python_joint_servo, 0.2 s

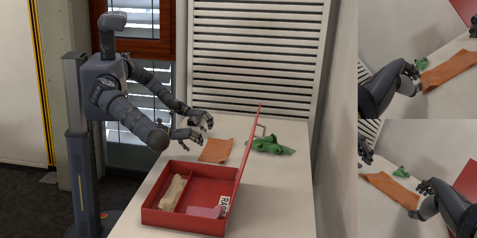R joints 64 34 -113 129 -23 -92 112, 456 -58 871, 57 16 -81, 82 -1 57, 61, tips 15 9 124, 21 86 126, 4 84 126, -12 83 122, -28 89 109. L joints 28 60 -63 119 -29 -31 94, 520 164 863, 53 -31 -79, -76 24 -61, 13, tips 15 -34 123, 21 -62 125, 4 -63 125, -12 -64 121, -28 -66 109. Torso joints 682. Base. Camera 481 -1882 1747, -5 92 -38, 100 6 0
right.servo_j([1.110, 0.601, -1.974, 2.249, -0.407, -1.611, 1.961])
right.gripper.move(0.061)
right.move_thumb(0.015, 0.009, 0.124)
right.move_index(0.021, 0.086, 0.126)
right.move_middle(0.004, 0.084, 0.126)
right.move_ring(-0.012, 0.083, 0.122)
right.move_little(-0.028, 0.089, 0.109)
left.servo_j([0.483, 1.056, -1.106, 2.078, -0.513, -0.534, 1.649])
left.gripper.move(0.013)
left.move_thumb(0.015, -0.034, 0.123)
left.move_index(0.021, -0.062, 0.125)
left.move_middle(0.004, -0.063, 0.125)
left.move_ring(-0.012, -0.064, 0.121)
left.move_little(-0.028, -0.066, 0.109)
torso.move(0.682)
base.move(0.000, 0.000, 0.000)

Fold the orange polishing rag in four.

right.servo_j([1.200, 0.659, -1.975, 2.251, -0.316, -1.412, 1.921])
right.gripper.move(0.070)
right.move_thumb(0.015, 0.005, 0.124)
right.move_index(0.021, 0.089, 0.126)
right.move_middle(0.004, 0.089, 0.126)
right.move_ring(-0.013, 0.090, 0.122)
right.move_little(-0.027, 0.091, 0.109)
left.servo_j([0.557, 1.027, -1.133, 2.010, -0.442, -0.478, 1.597])
left.gripper.move(0.000)
left.move_thumb(0.017, -0.044, 0.120)
left.move_index(0.021, -0.057, 0.123)
left.move_middle(0.004, -0.060, 0.124)
